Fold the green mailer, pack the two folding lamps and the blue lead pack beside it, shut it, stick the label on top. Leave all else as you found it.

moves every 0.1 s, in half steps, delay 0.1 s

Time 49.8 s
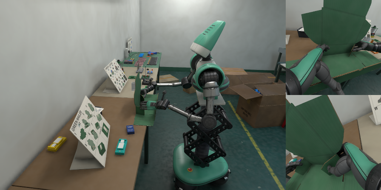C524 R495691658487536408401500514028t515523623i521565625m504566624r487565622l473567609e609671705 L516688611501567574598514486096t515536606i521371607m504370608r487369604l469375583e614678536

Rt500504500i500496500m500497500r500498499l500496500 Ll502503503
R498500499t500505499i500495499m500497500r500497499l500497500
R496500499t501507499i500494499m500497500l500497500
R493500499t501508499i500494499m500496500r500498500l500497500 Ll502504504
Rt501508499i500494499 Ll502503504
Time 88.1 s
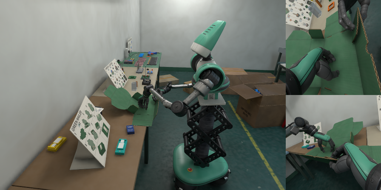C524 R533692651486547413404474501007t514536623i520556624m504558624r488558622l473557609e644672706 L504698625498598480537482409036t515479624i521429625m504427625r488427621l473425609e561658545

Rt502506499i500495499l500498500
Rt502507498m500497499r500497499l500498500
Rt502506499i500496499r500498499l500498500
Rt502504499i500498499m500498499
R500504503500500500500t501501500i500499500m500499500r500499500l500501500
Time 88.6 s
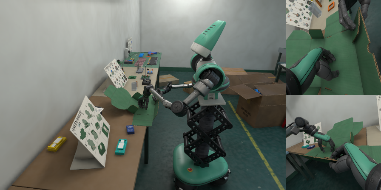C524 R533692651486547413404473501007t514535624i521555625m504557625r488557622l472554610e644672706 L504698624498598480537482409036t515479624i521428625m504427625r488427621l473425609e561658545

R502504507500500503500t500500499i500501500m500501500r500501500
R503504515501500506500t500499500i500502500m500502500r500502500l500502500
R502504525501500508500t500499500i500503500m500502500r500502500l500503500 Li500476501
R501504537t500498500i500503500m500503500r500503500l500504500
R501506545501500506500t500495500i500507500m500507500r500507500l500506500 Li500477501
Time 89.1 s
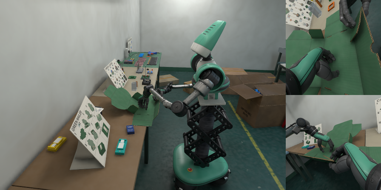C524 R534693655484546413405469501013t514532624i521559625m504560625r488560622l473558610e647672704 L504698624498598480537482409036t515479624i521428625m504427625r488427621l473425609e561658545

R501506555501500506500t501487500i500514500m500512500r500512500l499515500
R502504564t501482500i500518499m500516500r500515500l498518500e505492512
R503502575t501488500i500514500r500513500l500515500
R506500580i500507500l501509499 Li501476500
R514490568499500492500
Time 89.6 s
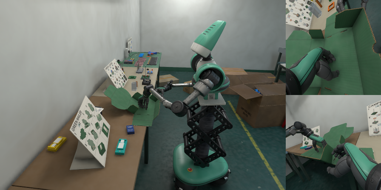C524 R536693672483546413406466501048t515515624i521579625m504577625r488578622l472579610e648670707 L504698624498598480537482409036t515479624i521428625m504427625r488427621l473425609e561658545

R524476553497500485500
R528470544498498480500l500501500
R527472540498498480500
R515482526
hold
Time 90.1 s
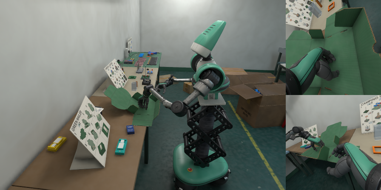C524 R543686683489547412402479501049t515515624i521579625m504578625r488579622l472581609e653662715 L504698624498598480537482409036t515479624i521428625m504427625r488427621l473425609e561658545

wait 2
Li501475500
R496502502
R495502503
hold
Li500475500
hold
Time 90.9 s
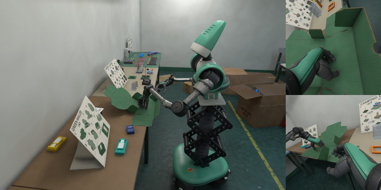C524 R543686683489547412402479501049t515515624i521579625m504578625r488579622l472581609e653662715 L504698624498598480537482409036t515479624i521428625m504427625r488427621l473425609e561658545

hold
R451494509489514475500t500497500i500504500m500504500r500504500l500503500
R406486513480528452500e436470561
R382482517475536443500l500503500e413456574
R385484517473536441500
R385482517473536441500
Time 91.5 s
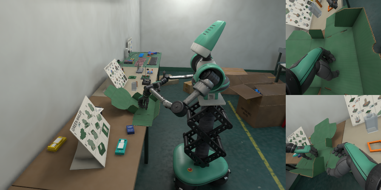C524 R523682686485536408404517522055t515512624i521582625m504582625r488583622l472585609e637655728 L504698624498598480537482409036t515479624i521428626m504427625r488427621l473425609e561659545

R385480517474538440500 Li501475499
R384480518476538441500
R387482518477536442500
R393494513483528455500
R400504508489520470500 Li501477500
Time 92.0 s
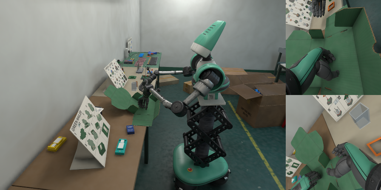C524 R494677690472526408433564538055t515512624i521583625m504582625r488583622l472585609e609650729 L504698624498598480537482409037t515479624i521426625m504427625r488427621l473425609e561659545

R405514505492512481500
R407516506494510485500 Li501478501
R408518505496510486500
R412516500495508488500 Li501479501
R433512481494506492500
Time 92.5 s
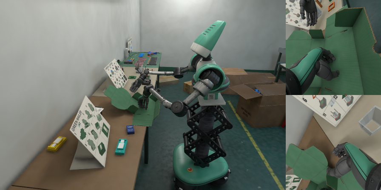C524 R471681692467524409447575539055t515512624i521583625m504582625r488583622l472585609e584648715 L504698625498598480537483409037t515479624i521426626m504427625r488427621l473425609e561659545

R455510457493502496500 Li501479500
R476508438493500499500 Li501479500
R486504426490498502500 Li500480500
R491504423490498502500
R496502427491496505500
